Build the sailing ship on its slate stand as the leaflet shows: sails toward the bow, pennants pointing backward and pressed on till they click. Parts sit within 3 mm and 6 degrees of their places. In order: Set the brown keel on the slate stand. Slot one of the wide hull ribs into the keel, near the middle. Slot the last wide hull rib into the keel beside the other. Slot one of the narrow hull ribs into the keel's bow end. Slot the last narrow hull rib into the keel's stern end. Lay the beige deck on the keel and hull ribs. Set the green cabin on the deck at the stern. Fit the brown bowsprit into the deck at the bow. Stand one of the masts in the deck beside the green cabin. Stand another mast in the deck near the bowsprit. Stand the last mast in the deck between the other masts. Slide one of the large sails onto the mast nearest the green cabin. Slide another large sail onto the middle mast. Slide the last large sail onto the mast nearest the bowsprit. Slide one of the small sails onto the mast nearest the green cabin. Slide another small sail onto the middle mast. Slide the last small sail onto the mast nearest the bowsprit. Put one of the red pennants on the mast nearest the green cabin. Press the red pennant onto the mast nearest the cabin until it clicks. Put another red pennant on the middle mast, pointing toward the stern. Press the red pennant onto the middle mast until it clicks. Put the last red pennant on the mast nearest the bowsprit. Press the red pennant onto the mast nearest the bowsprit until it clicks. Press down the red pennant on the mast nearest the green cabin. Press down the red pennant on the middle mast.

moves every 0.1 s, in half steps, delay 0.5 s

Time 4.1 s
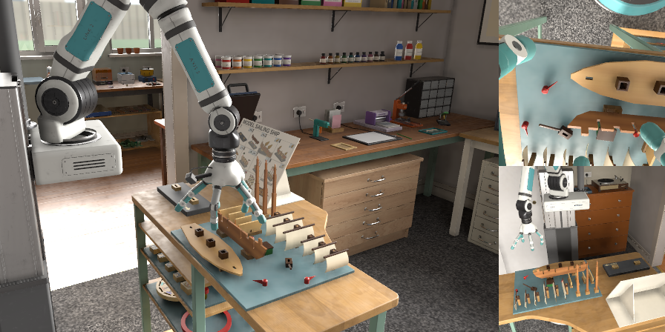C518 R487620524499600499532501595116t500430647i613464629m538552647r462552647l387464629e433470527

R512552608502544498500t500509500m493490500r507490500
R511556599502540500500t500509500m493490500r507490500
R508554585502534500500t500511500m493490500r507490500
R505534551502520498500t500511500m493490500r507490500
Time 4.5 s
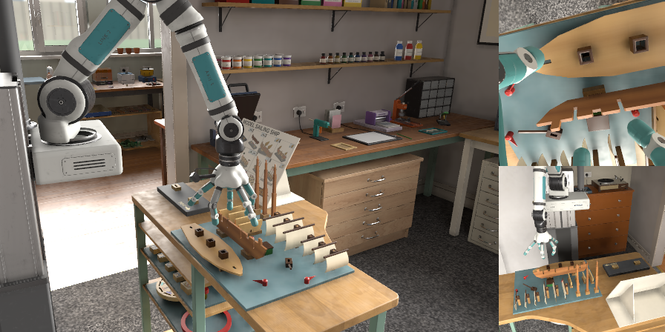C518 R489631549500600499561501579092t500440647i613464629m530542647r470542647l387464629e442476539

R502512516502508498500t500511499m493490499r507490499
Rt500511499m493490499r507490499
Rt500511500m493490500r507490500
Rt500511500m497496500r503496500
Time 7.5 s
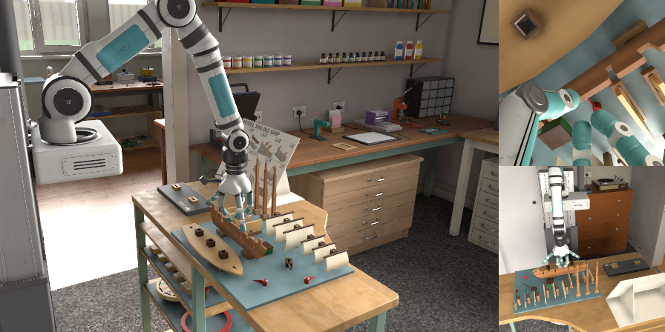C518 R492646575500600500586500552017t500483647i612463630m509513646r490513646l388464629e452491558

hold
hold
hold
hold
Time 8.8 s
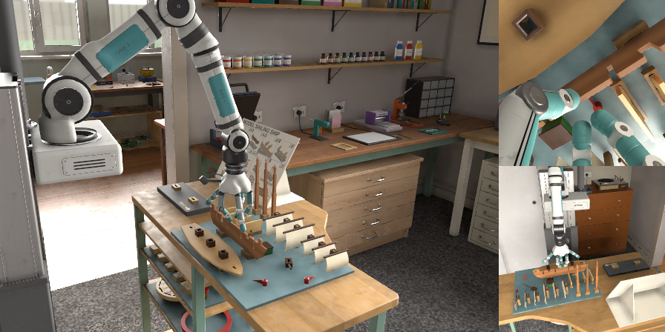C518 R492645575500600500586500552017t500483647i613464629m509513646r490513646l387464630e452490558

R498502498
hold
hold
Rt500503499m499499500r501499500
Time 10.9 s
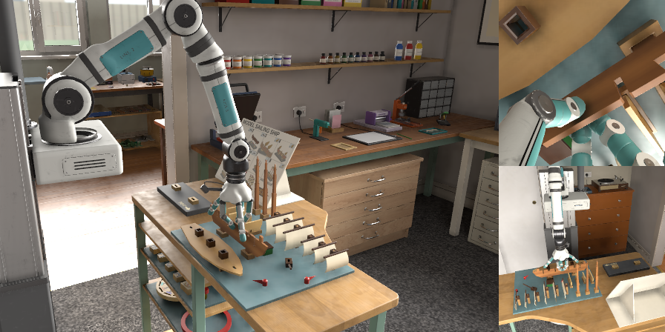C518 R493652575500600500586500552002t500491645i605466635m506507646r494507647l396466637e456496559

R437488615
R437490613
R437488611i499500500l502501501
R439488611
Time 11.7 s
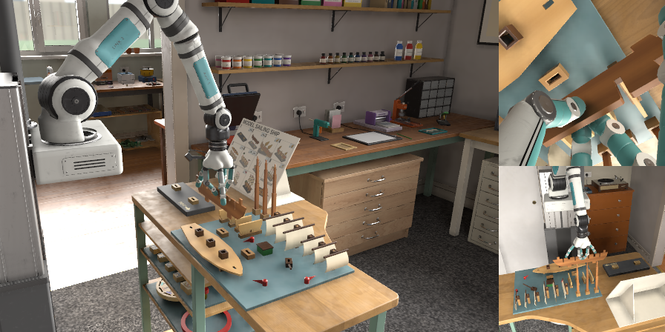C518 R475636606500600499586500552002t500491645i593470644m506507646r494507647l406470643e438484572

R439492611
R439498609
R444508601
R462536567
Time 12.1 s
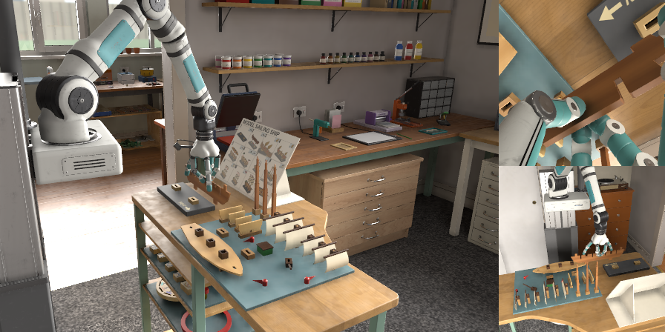C518 R462634631500600499586500552002t500491645i592470644m506507646r494507647l408470644e429486583

R483560529
R496546504
R500514498
hold
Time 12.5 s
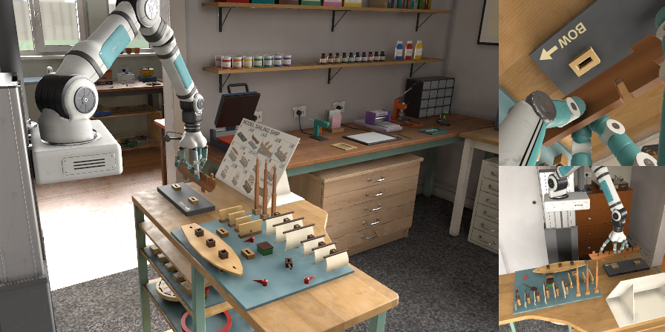C518 R449633655501600499585500552002t500491645i591471645m506507646r494507647l409471645e420492594

R498498496t500524482i499500500r514482484l502500500
R496500500
R485502515502500498500
R473504530504500496500i499500500m485482483
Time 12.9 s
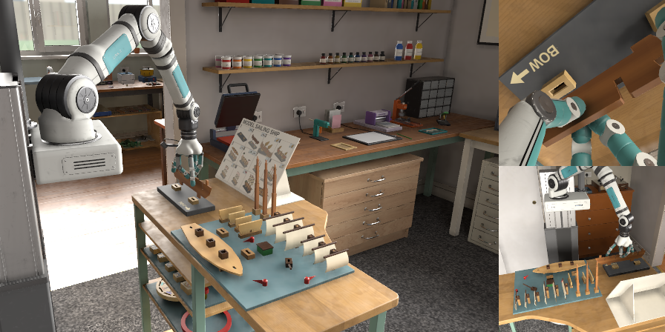C518 R446642662500600499585500552002t500491645i591471645m506507646r494507647l409471645e419501602

R466508537504500496500
R468510537504498496500
R480512522
R491512507502500498500
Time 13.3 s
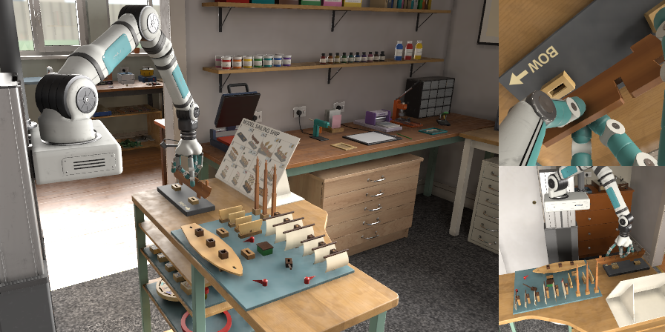C518 R445643663501600500585499552002t500491645i590471645m506507646r494507647l411471645e418502602

R498512498
R498512496
R498514498
R498516498
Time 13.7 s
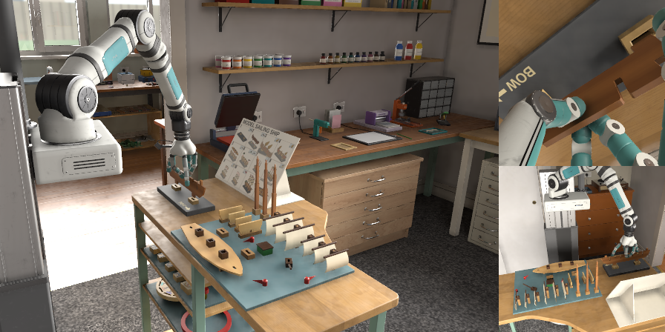C518 R439645670503600502585496553002t500491645i589471645m506507646r494507647l411471645e415504605

R498514498
R500508498
R500502498
hold
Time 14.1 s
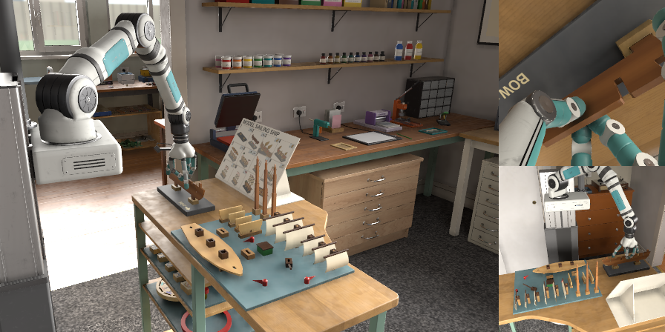C518 R439648671503600503585495553002t500491645i589471645m506507646r494507647l411471645e415507607

hold
Rt500513492m492490492r507491493
Rt500499500m500499500r500499500
Rm500501500r500501500
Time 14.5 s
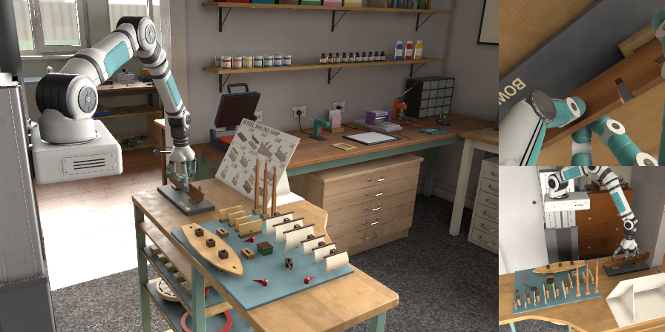C518 R439651671504600503585495553002t500491645i589471645m506507646r494507647l411471645e415509608

hold
Rt500500499m500500499r500500499
Rt500499499i502500499m501501499r500501499l498500499
Rt500495499i503499499m503503499r497504499l497499499
Rt500494501i511496494m502504500l487496493
Ri513496492l484495491
Rt500498501i513496492l485495490
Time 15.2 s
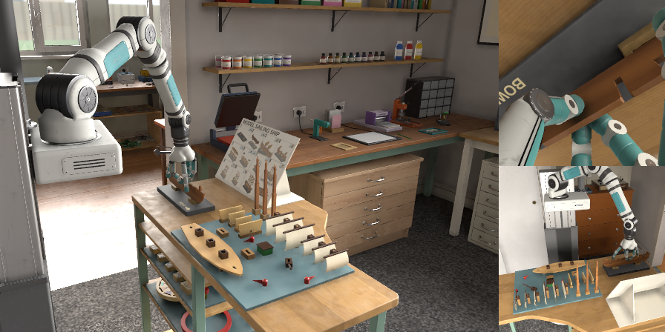C518 R439651671503600503585495553006t500489646i589471645m507509647r493509648l411471645e415509608

R498484498i512496492m501501500l489496491
R498460498i509497493l493498494
R500434496i507498494l495498495
R501420494l497499497
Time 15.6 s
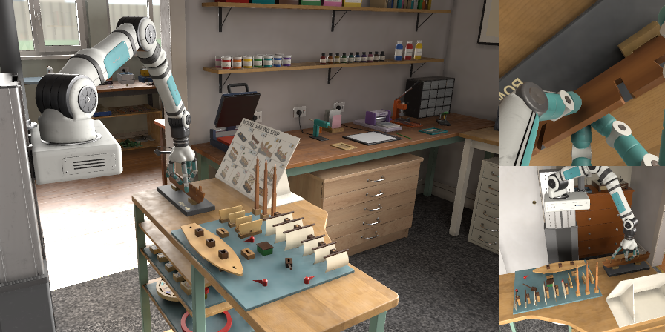C518 R439651671503600503585495553014t500484646i595469642m509512646r491512646l403469641e415509608

R514428475500512500500
R540452441500532502500
R562476414500546502500
R569490404498552502500
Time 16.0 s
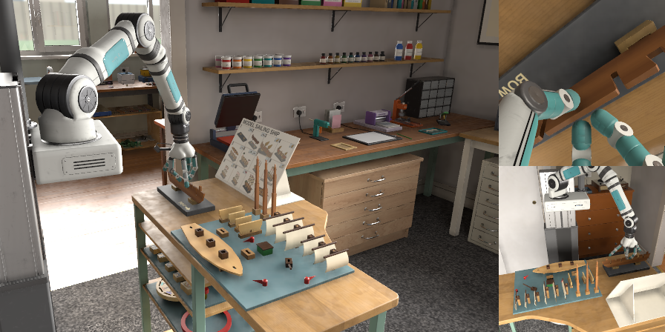C518 R439644671504600503585495553017t500483646i610464632m510513646r490513646l389464631e414504605

R570496402498552502500
R568496402500552502500
R568498402500554500500
R570496402498554500500
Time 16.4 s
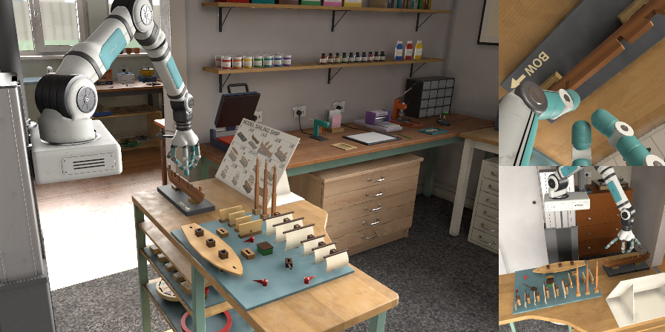C518 R446633660503600503594496535017t500483646i612464630m510513646r490513646l388463629e417493597

R570498400498552502500
R570496402500552502500
R568502402500552500500
R568506402498552500500
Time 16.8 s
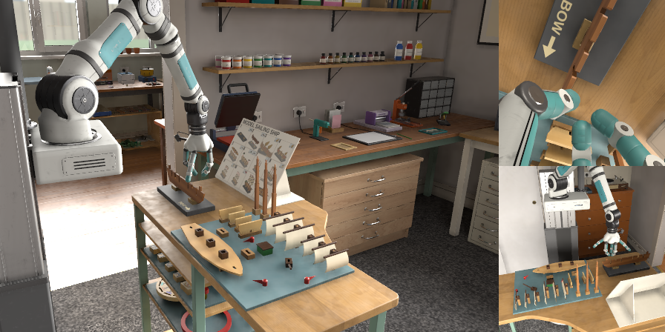C518 R459633643503600502600497502017t500483646i612464630m510513646r490513646l388463629e424490590

R567516404498552500500
R567528406500550500500
R565540408500548500500
R563548410500546500500
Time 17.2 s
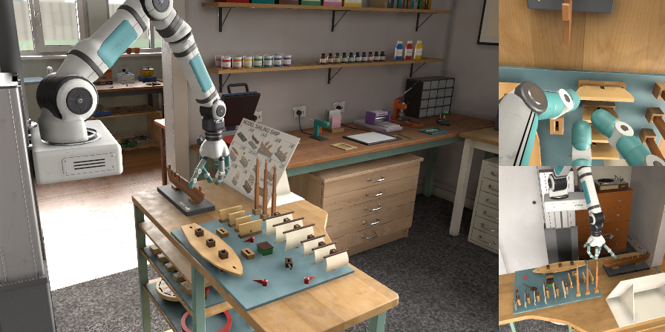C518 R474633622501600501593499463017t500483646i612464630m510513646r490513646l388463629e432487581

R551558427500540500500
R531566451500526500500
R514556475500512500500
R505528490500504498500
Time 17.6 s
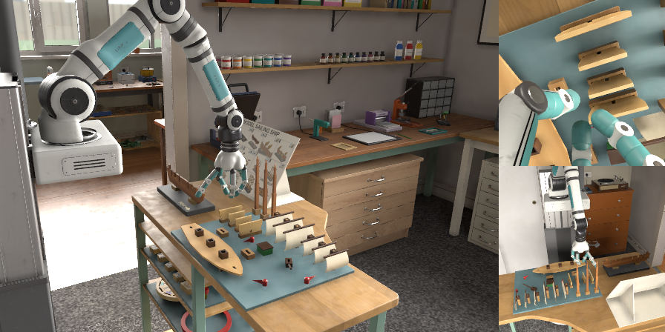C518 R489638602501600500572499431017t500483646i612464630m510513646r490513646l388463629e442488572

hold
hold
hold
R498514496
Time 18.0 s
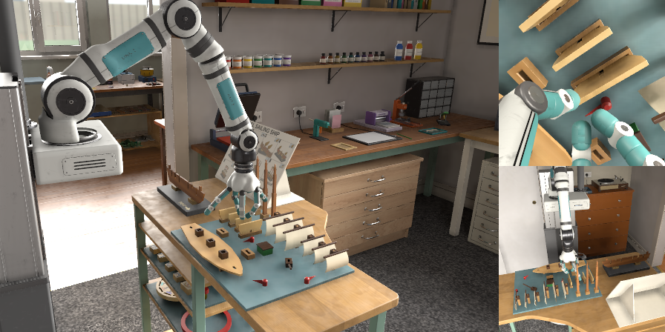C518 R498651589499600500553500415017t500483646i612464630m510513646r490513646l388463629e454498566

R497530494
R496530496
R498520498
hold
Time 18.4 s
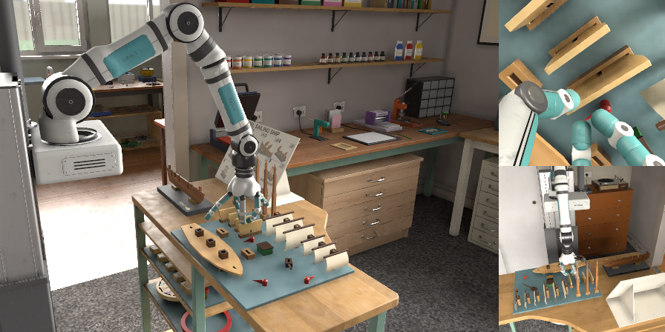C518 R499653588500600500552500415017t500483646i612464630m510513646r490513647l388463629e456500566

hold
R500498498
hold
Rt500501500m499499500r501499500
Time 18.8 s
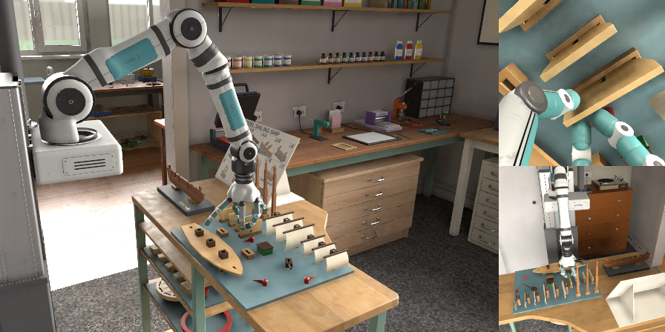C518 R499658588500600500552500415017t500483646i612464630m510513646r490513646l388463629e457504567

Rt500504500m497496500r503496500
Rt500504500
Rt500505500m497496500r503496500
Rt500505500m497496500r503496500
R498498498t500504500m497496500r504496500
Rt500499500m496495500r504495501
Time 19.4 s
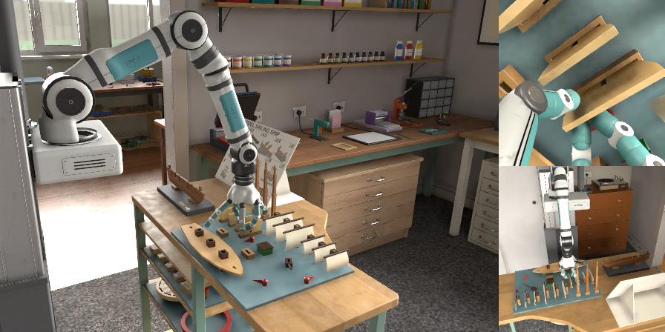C518 R499659588500600500553500415017t500483646i612464630m510513646r490513647l388463629e458505567

Rt500504498m497497497r503497497l500500501
Rt500510494i496501504m494493494r506493493l503501503
Rt500516490i494502505m491490490r509490489l506502505
R500496498m491489491r509489491l506502505
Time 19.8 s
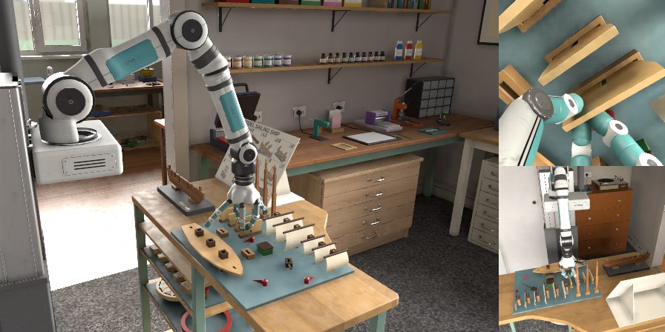C518 R499659588500600500553500415007t500489647i612464630m507509647r493509647l388463629e458505567

R498486498i494502505r509488491l506502505
R498472498t500513492i494502505l506502505
R498450498i494502505l506502505
R494432503i494502504l506502504
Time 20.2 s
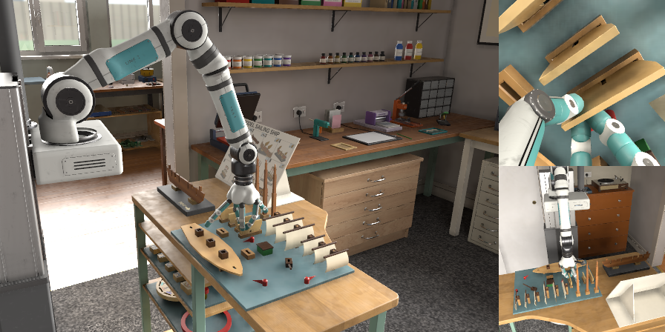C518 R498659588500600500553500415004t500489647i612464630m507508647r494508647l388463630e458505567

R473428530i496501503l506502504
R448438557i497501502l506502504
R433452576i497501502m491489491l507502504
R426462583i499500500r509489492l506502503
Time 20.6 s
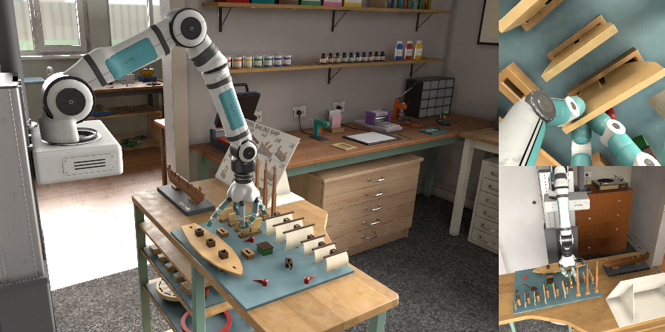C518 R498656588500600500553500415003t500491646i605466636m506508646r494508647l395466636e457503567

R424466585i499500500
R424468585i498500501l504501502
R426466583i496501502l503501501
R424466583
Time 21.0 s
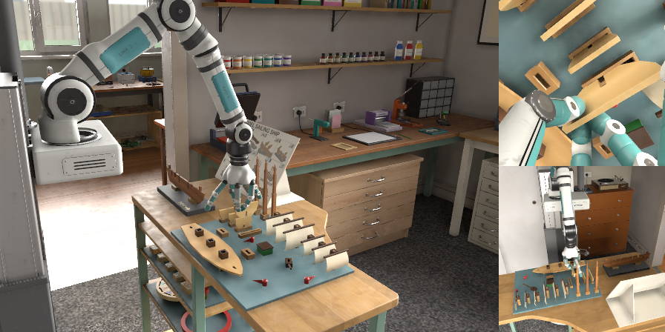C518 R493643594501600500553500415003t500491646i599468640m506508646r494507647l402468641e448492568

R424466583
R424470585i497501501
R425478587
R423490587i497501501
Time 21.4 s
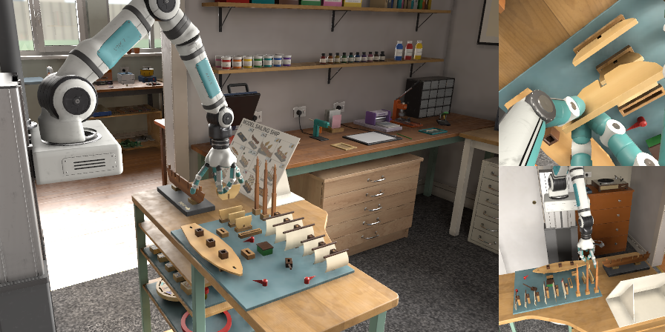C518 R477635613501600499552499415003t500491646i597468641m506508646r494508647l408470644e436486576

R424506585
R426520581
R437538568
R453546550
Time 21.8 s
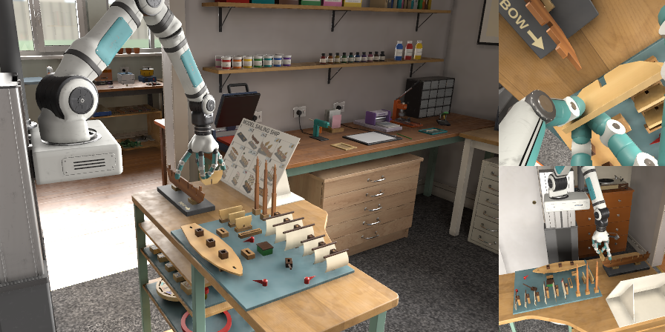C518 R461629631501600499552499415003t500491646i593470644m506508646r494508647l411471645e425484583

R473532526
hold
hold
hold
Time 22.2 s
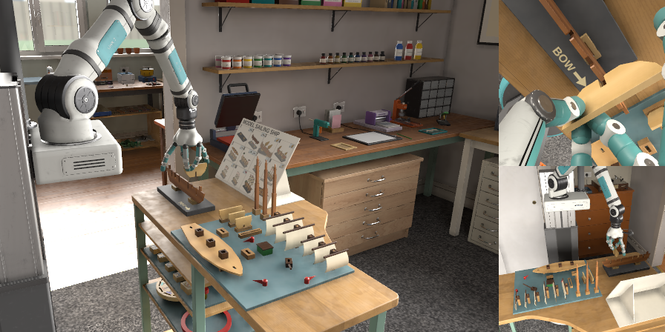C518 R445630650501600499552499415003t500491646i590471644m506508646r494508647l411471645e417488592

hold
hold
R500504498502500498500
R500510498502498496500
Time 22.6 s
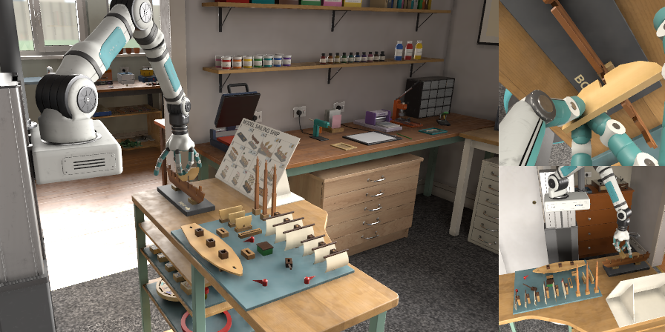C518 R438637658501600499553499415003t500491646i590471644m506508646r494508647l411471645e415494598

R498512498502498498500
R500512498
R500524498
R500536498
R498542498i499500501m490489491r509490492
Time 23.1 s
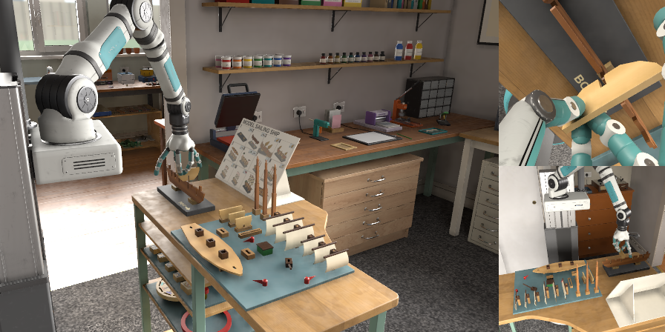C518 R439637657501600500552500415003t500491646i590471644m506508646r494508647l411471645e415494598

R498540498
R498530496
R498518496
R500508498
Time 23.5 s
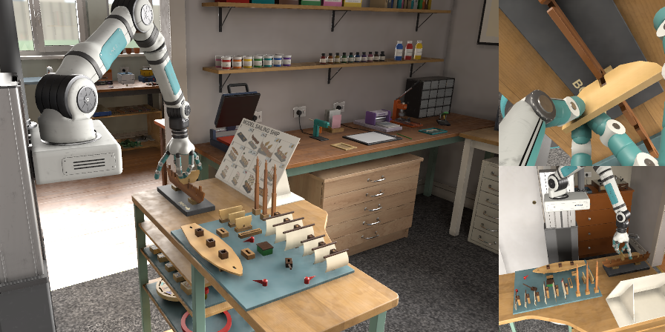C518 R439642658502600501553500415003t500491646i590471644m506508646r494508647l411471645e416498601

hold
hold
Rt500510494m492492493r507492494
Rt500504498m497497498r502497498
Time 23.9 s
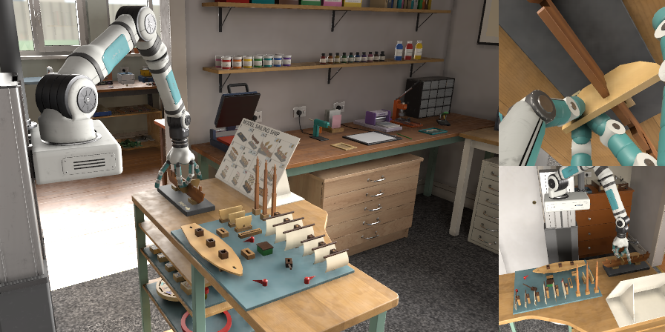C518 R439650657502600501553500415003t500491646i589471645m506508646r494508647l411471645e417502603

Rt500499500m500501500r500501500
hold
Rt500499500m501500500r500500499
R498498498m501500499r500500499
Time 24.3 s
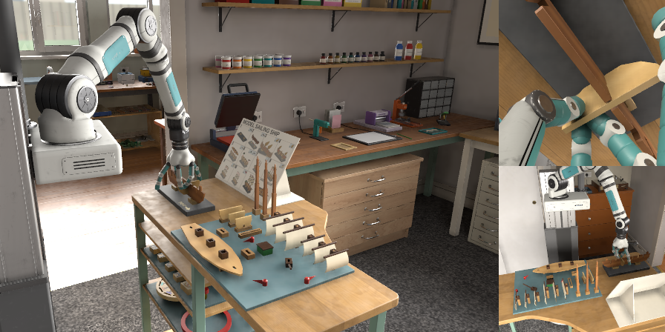C518 R439651658502600501553500415003t500491646i589471645m506508646r494508647l411471645e417503604

Rt500497499i502500499m502502499r498502499l498500499
Rt500494500i509497495m502504500r497504500l491497495
Ri513496492m502504500r498504500l487496493
Rt500497501i513496492l483494489
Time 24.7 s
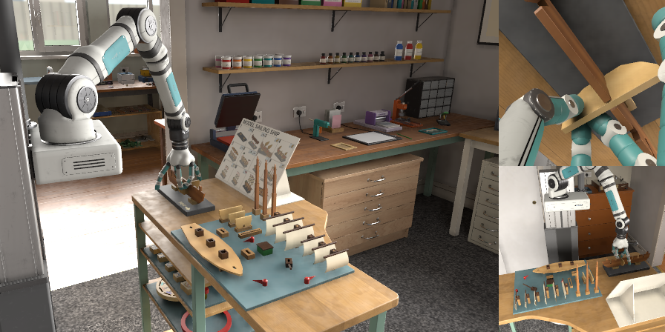C518 R439651658502600501553500415007t500489646i589471645m507509647r493509647l411471645e417503604

R500496496i513496491l486496491
R500484498i511497492l490497493
R500468498i509497493l494498495
R498446498l497499497
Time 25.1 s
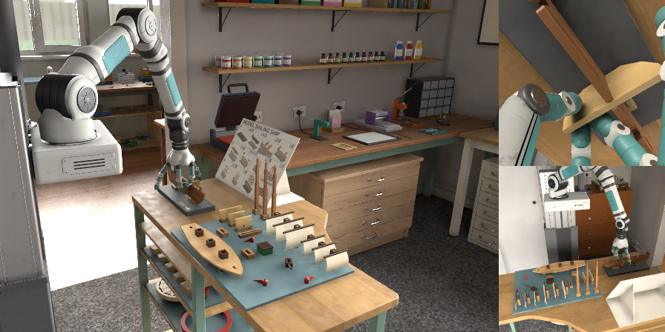C518 R439651658502600501553500415013t500485646i594469643m508511646r491511646l406470642e417503604

R503432492
R529434471l497499497
R556448443i501500499
R575468425
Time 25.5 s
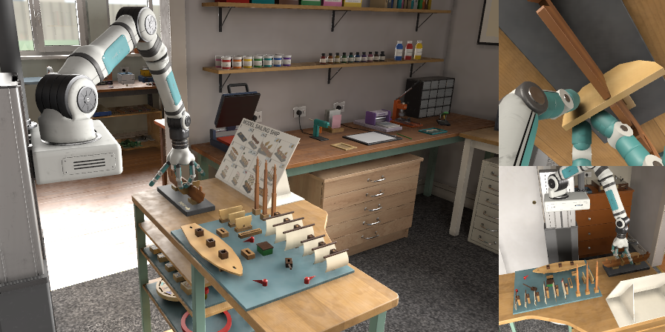C518 R439649658502600501553500415017t500483647i609465633m509513646r490513647l390464631e417502604

R582482419498502502500
R584488418i502499498
R582492417
R580506417
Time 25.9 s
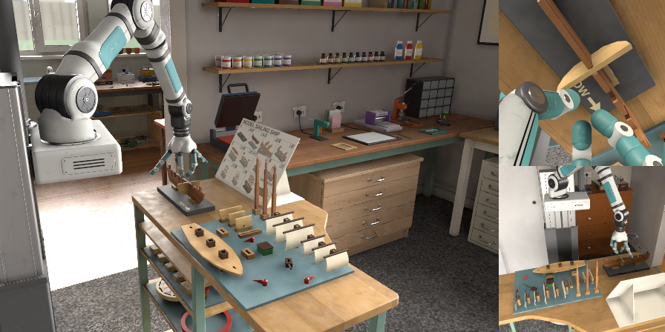C518 R443636654502600502553500415017t500483647i612464630m510513646r490513647l389464631e416493598

R580524419
R573550427498500502500
R562568438
R540578458
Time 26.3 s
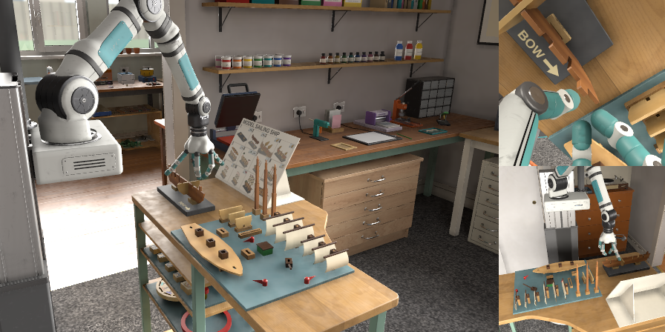C518 R460633637501600501553500415017t500483647i611464631m510513646r490513647l388464630e425488588

R520572476500502498500
R507544489
hold
R498498498
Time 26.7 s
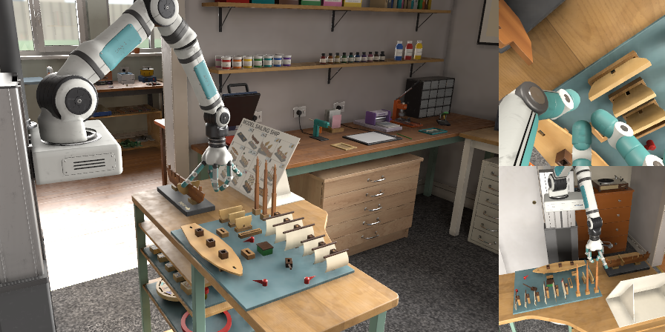C518 R477640621499600500552501415017t500483647i613463629m510513646r490513647l388464630e436491582

R498498498
R498502498
R498516498
R498528498
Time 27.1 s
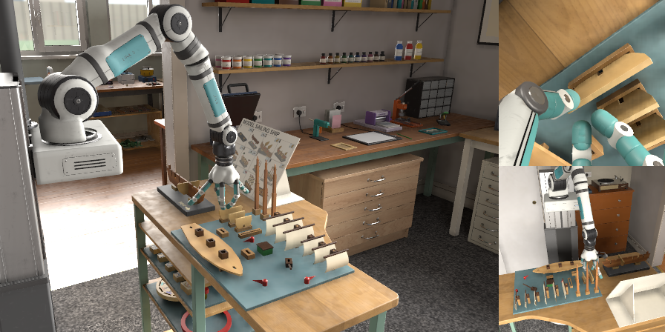C518 R481653617500600500552500414017t500483647i613463629m510513646r490513647l388464630e445501583

R498528498
R498520498
R500510498
hold
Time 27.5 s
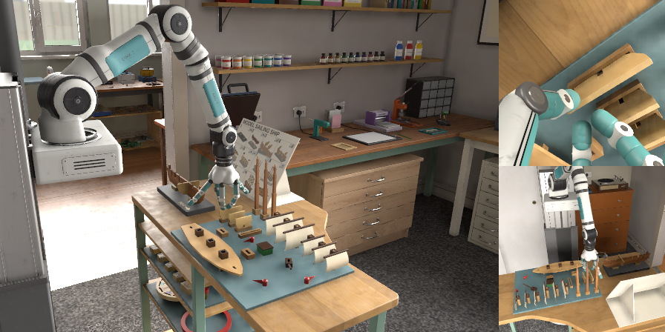C518 R481653617500600500552500414017t500483647i613463629m510513646r490513647l388464630e445501583

hold
hold
Rt500503500m498497500r502497500l499500499
Rt500505500m497496500r503496500
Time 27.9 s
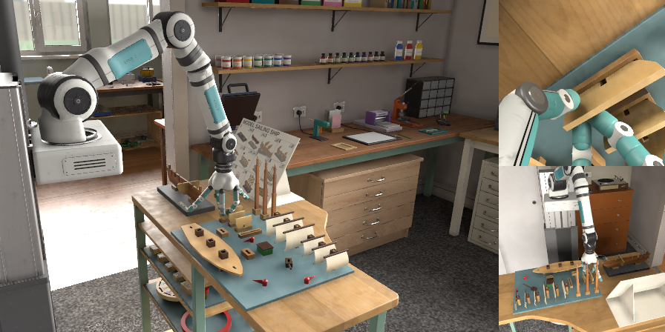C518 R481659617500600500552500414017t500483647i613463629m510513646r490513647l388464630e446505585

Rt500505500r503496500
Rt500505500m497496500r503496500l498499498
Rt500505500m497496500r503495500
Rt500505500m497496500r504495500
Rt500501499m498498499r502498498
Rt500507496i499501501m496495496r505494495l501500500
